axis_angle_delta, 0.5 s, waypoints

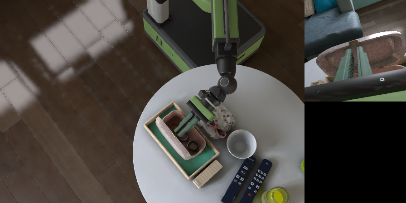R 486 -598 167, 3 -94 -35, -100 0 -10, 10. Camera 744 -854 1616, -28 17 -95, 63 78 -5

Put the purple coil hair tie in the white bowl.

position: 1.2 1.1 -5.9; rotation: 0.61 -0.70 0.37 44.1; gripper: 2.0
